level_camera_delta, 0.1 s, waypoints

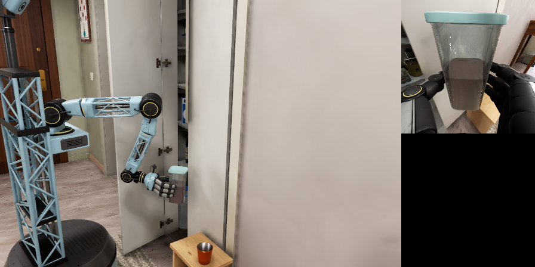R -147 795 1607, 97 21 -14, -14 -1 -99, 83, tips 0 -58 176, 30 48 178, 0 48 178, -30 48 178. Camera 1433, 0 28 96, 100 -2 0

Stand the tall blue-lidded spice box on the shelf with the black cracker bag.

R473440551500480499486t500527497i500487499m500484498r500485498
